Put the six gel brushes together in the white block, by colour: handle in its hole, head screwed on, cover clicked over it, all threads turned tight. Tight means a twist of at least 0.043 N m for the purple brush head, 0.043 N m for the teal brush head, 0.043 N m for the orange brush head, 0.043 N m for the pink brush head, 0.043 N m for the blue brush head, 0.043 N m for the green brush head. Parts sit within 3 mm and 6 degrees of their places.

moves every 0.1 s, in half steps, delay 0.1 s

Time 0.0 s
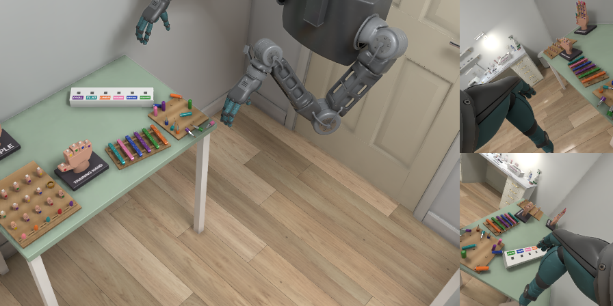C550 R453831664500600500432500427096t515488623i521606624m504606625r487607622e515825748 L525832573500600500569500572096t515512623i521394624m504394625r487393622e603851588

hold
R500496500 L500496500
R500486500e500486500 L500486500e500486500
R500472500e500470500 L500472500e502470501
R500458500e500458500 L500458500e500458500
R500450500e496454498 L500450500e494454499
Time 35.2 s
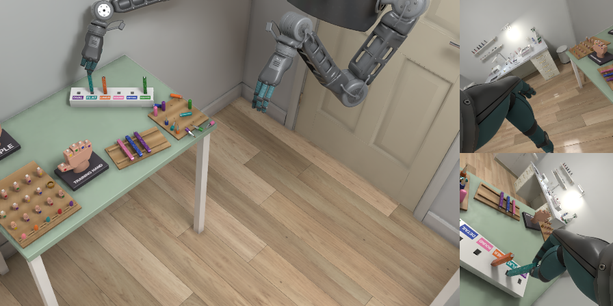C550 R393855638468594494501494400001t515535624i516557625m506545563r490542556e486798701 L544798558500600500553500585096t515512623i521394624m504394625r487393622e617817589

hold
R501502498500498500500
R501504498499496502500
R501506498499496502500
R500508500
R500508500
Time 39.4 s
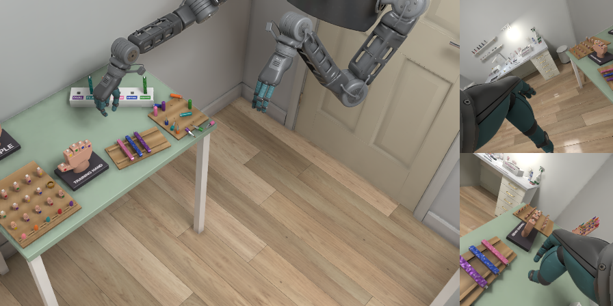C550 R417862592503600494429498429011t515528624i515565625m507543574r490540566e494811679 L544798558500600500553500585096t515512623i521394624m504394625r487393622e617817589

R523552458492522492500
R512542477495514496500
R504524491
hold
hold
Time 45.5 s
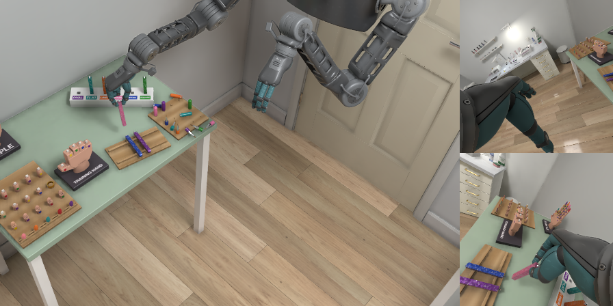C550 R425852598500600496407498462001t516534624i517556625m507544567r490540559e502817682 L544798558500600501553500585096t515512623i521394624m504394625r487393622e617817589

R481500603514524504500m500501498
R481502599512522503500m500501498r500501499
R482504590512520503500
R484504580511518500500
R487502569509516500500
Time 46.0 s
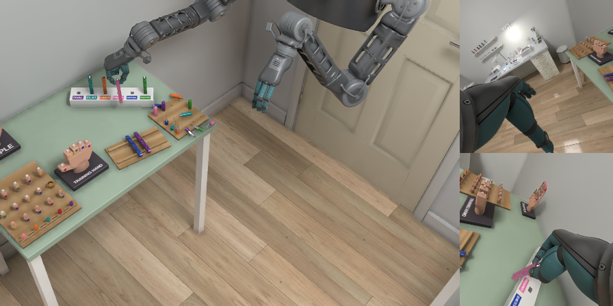C550 R420853625497600507402498481001t516535624i517556625m507545563r490542556e505817694 L544798558500600501553500585096t515512623i521394624m504394625r487393622e617817589

R488504556508514501500
R491506546508512501500
R493510530
R496514514502504501500
R499512502
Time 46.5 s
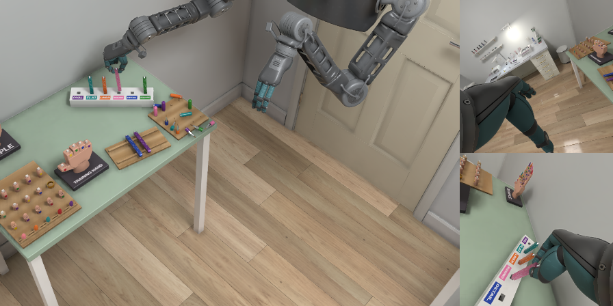C550 R417854638497599514400498493001t516535624i517556625m507545563r490542556e506816699 L544798558500600500553500585096t515512623i521394624m504394625r487393622e617817589

hold
R501500498
hold
hold
hold
hold
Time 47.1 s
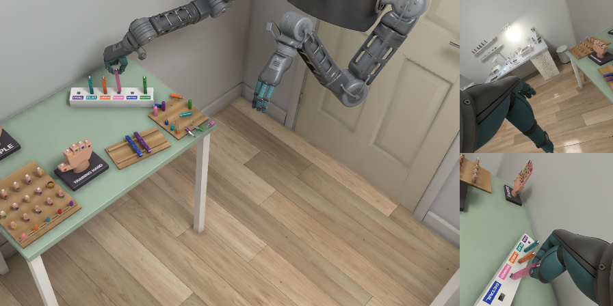C550 R417856639497599514400498493001t516535624i517556625m507545563r490542556e507817699 L544798558500600500553500585096t515512623i521394624m504394625r487393622e617817589

R501500498
hold
hold
hold
R499502502498500504500
R501504503497500507500
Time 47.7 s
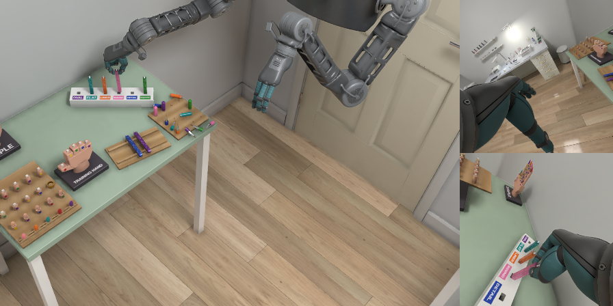C550 R417856638497599514400498493001t516535624i517556625m507545563r490542556e507817699 L544798558500600500553500585096t515512623i521394624m504394625r487393622e617817589

R502504501497500507500
R502502501
hold
hold
R500504500
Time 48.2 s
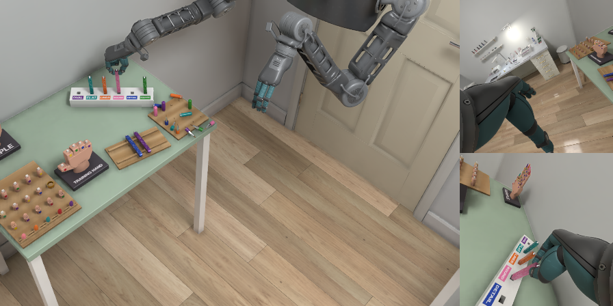C550 R417856639493599512400494494001t516535624i517556625m507545563r490542556e509817700 L544798558500600500553500585096t515512623i521394624m504394625r487393622e617817589

R497506501t502512497r500501500
R497506501
R500506500
R500508500
R502510501
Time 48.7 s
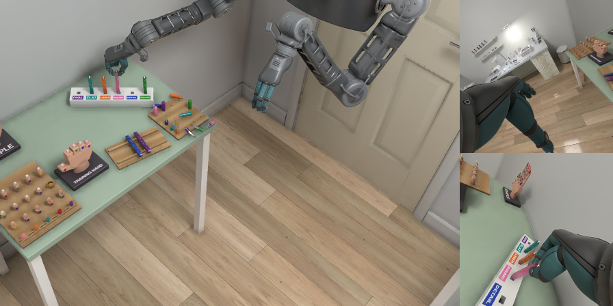C550 R417858639493599512400494494001t516535624i517557625m507545563r490543556e509817700 L544798558500600500553500585096t515512623i521394624m504394625r487393622e617817589

R502512501501502498500
R504518502
R504526502501500498500e499498502
R505530502
R504526502
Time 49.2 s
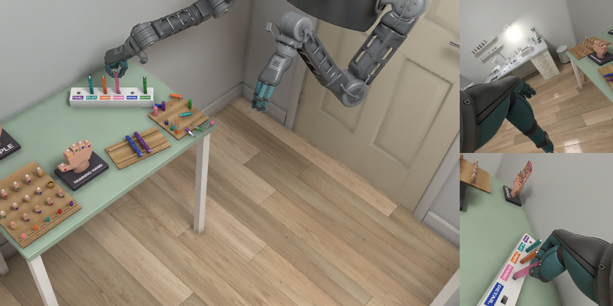C550 R417860639493599512400494494001t516535624i517557625m507545563r490543556e509818700 L544798558500600500553500585096t515512623i521394624m504394625r487393622e617817589

R502524501
R504522502
R504518502
R505518502
hold
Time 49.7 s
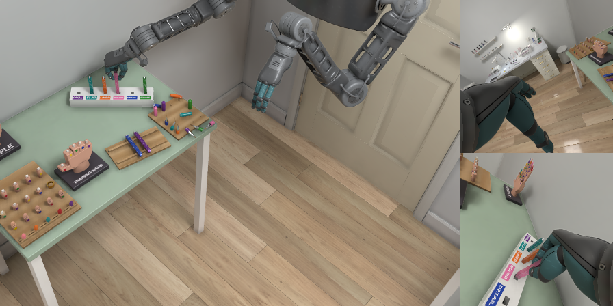C550 R416863638493599512400494494001t516535624i517556625m507545562r490543556e509818700 L544798558500600500553500585096t515512623i521394624m504394625r487393622e617817589

hold
R509502504t502512496i501490497
R511488505
R509478504
R504474502
R500482500
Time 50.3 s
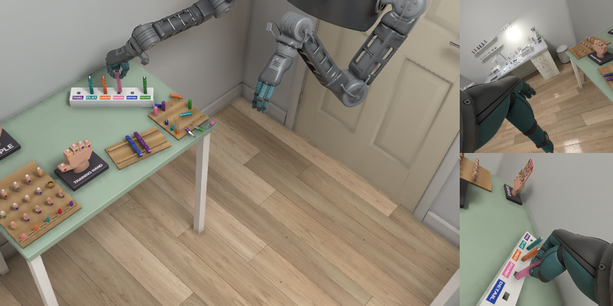C550 R418861639494599513400495494001t516535624i516557625m507545563r490543556e509818701 L544798558500600500553500585096t515512623i521394624m504394625r487393622e617817589

hold
hold
hold
R498506499499500502500
R496514498496500505500
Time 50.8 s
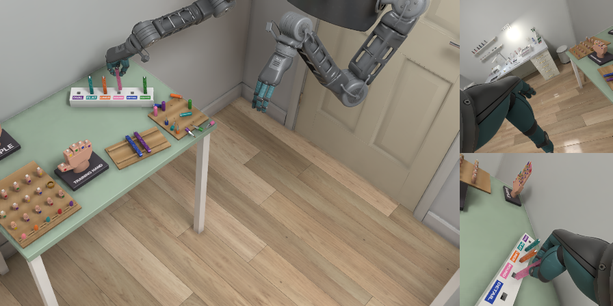C550 R418858639494599513400494494001t516535624i516557626m507545563r490543556e509817701 L544798558500600500553500585096t515512623i521394624m504394625r487393622e617817589

R498516499496500505500
R498510499498500505500
hold
hold
hold
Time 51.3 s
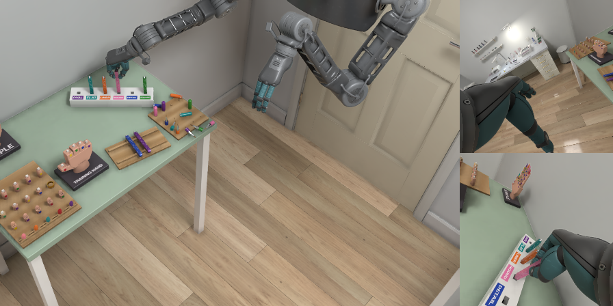C550 R417861639490599510401491494001t516535624i516557626m507545563r490543556e511818701 L544798558500600500553500585096t515512623i521394624m504394625r487393622e617817589

R501498498500502500500
R502498496498504499500
R502500496497504501500
R500504500t500511496i502488495
R499506502
R500508500
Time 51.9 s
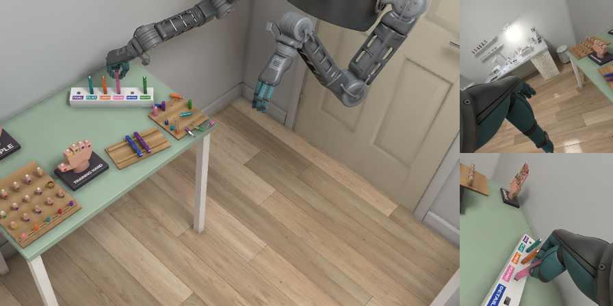C550 R417861638490599510401490496001t516535624i516557625m507545563r490543556e511819700 L544798558500600500553500585096t515512623i521394624m504394625r487393622e617817589

R500510500
R500514500
R500518500
R501520498
R501518498
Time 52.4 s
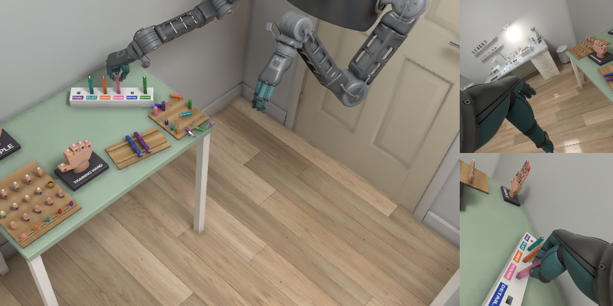C550 R417865638490599510401490496001t515535624i516557625m507545563r490543556e512819700 L544798558500600500553500585096t515512623i521394624m504394625r487393622e617817589

R500516500
R500512500
R500508500
R500504500
hold
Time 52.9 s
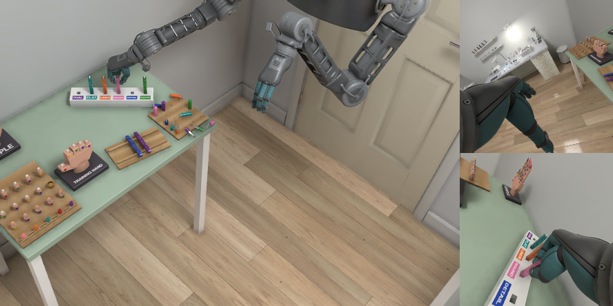C550 R417868638490599510401490496001t515535624i516557625m507545563r490543556e513819699 L544798558500600500553500585096t515512623i521394624m504394625r487393622e617817589

hold
R500500500500502500500t501509497i501492497
Rt500503499i500497499
R500498500t500499500i500501500
R500494500500498500500t500497500i500503500
R500478500t500496500i499504500
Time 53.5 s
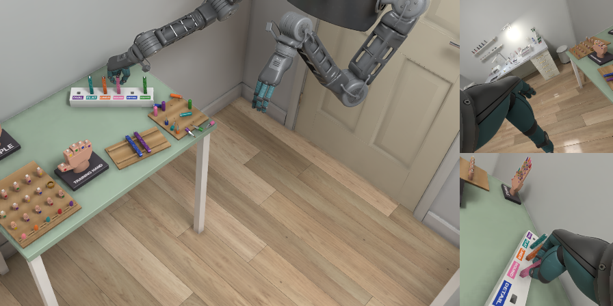C550 R417868638490599510401490497003t515533624i516558625m507545563r490543556e513820699 L544798558500600500553500585096t515512623i521394624m504394625r487393622e617817589

R498460499
R500446491496496498500i499504500m500500502r500499502e488490512
R502446481488492497500m500497504r500498506
R506464467480486496500i500503500m500499507r500497507
R509484454472482494500t500499500m499500504r500498506
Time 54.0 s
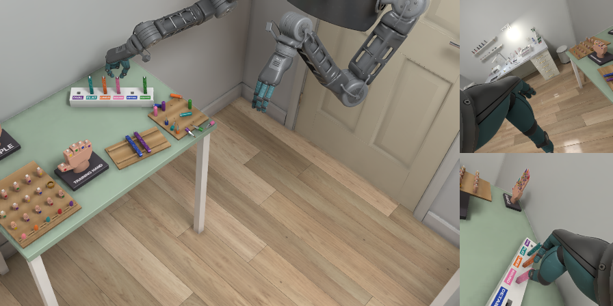C550 R418857635491599504401491493008t515530624i515563625m507543566r490541560e511818701 L544798558500600500553500585096t515512623i521394624m504394625r487393622e617817589

R511498446468480493500m499500503r500499504
R509502445466478492500m500500502r500500503
R507504444467478490500m500500502
R510506443469478491500m500500502
R508510442470478489500m500500502
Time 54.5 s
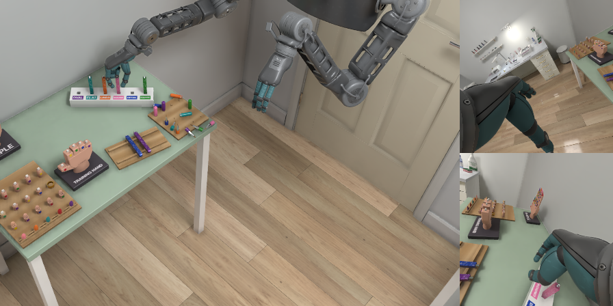C550 R421856620500597476403494476010t515529624i515565625m506543570r490540566e511818701 L544798558500600500553500585096t515512623i521394624m504394625r487393622e617817589

R508516442469478486500m500500502
R507518444470476485500m500500502
R509524445472476485500m500500502
R507532444472478485500m500501502
R507542444472478483500
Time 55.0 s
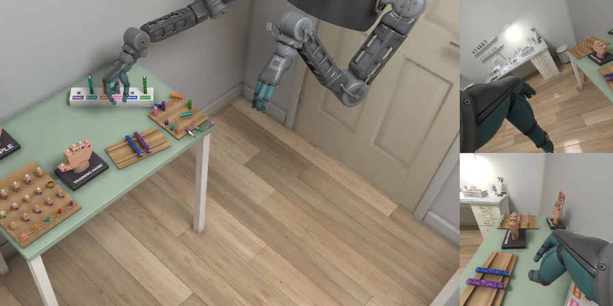C550 R424861605519587454409497458010t515529624i515565625m507543573r490540566e506817697 L544798558500600500553500585096t515512623i521394624m504394625r487393622e617817589

R506556446475478482500
R506564452477480483500
R505562465483486488500
R504550480490492493500
R503528493
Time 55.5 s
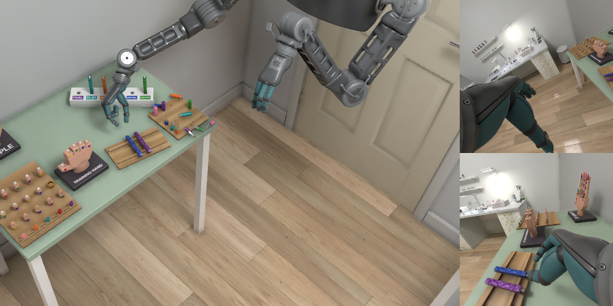C550 R425874593538573443417499444010t515529624i515565625m507544574r490540566e500816681 L544798558500600500553500585096t515512623i521394624m504394625r487393622e617817589

hold
hold
hold
hold
R508508486
R516516474
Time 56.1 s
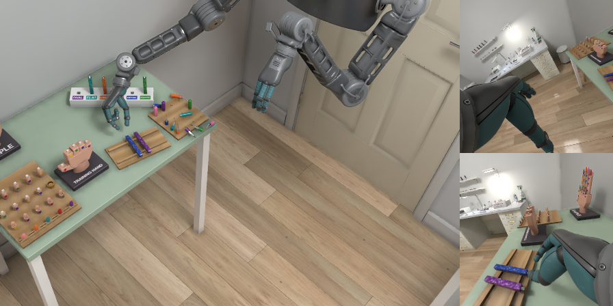C550 R426877592539572442418499443010t515529624i515565625m507544574r490540566e500815677 L544798558500600500553500585096t515512623i521394624m504394625r487393622e617817589

R522520464
R521518468
R513520480500498500500
R506524492
R501520498
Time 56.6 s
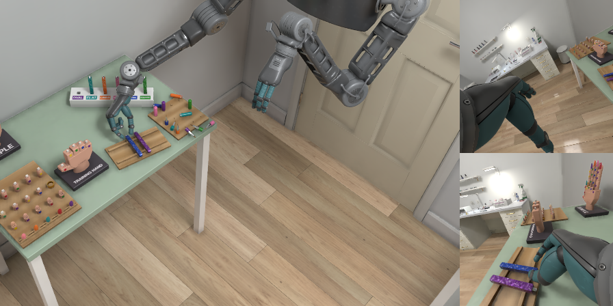C550 R430881585539572442418499443010t515529624i515565625m507544574r490540566e501816672 L544798558500600500553500585096t515512623i521394624m504394625r487393622e617817589

R500514500
hold
hold
hold
Rt500503501i500496501
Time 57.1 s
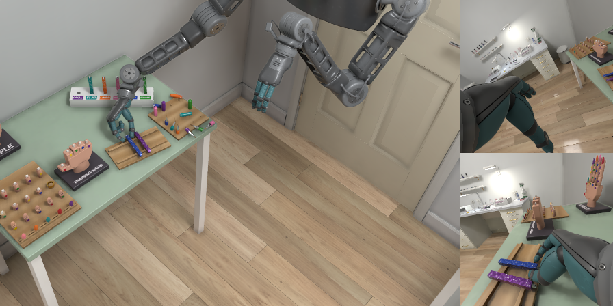C550 R430884585539572442418499443010t515529624i515565625m507544574r490540566e501815670 L544798558500600500553500585096t515512623i521394624m504394625r487393622e617817589

R498498499
Rt500504500i500495500
Rt500505500i501493500
Rt500505500i501493500
Ri501494500
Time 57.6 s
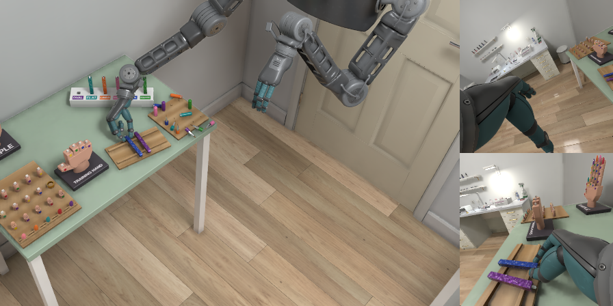C550 R430884585539572443418499443003t515534624i516559626m507544574r490540566e501815670 L544798558500600500553500585096t515512623i521394624m504394625r487393622e617817589

Rt500503499i501495498
R503498499t500508497i501491496m500500498r500500498
R503486499t501513495i502487494m500500497r500500497
R500472500t502514495m500500497
R497454501i502487495m500500497r500500497
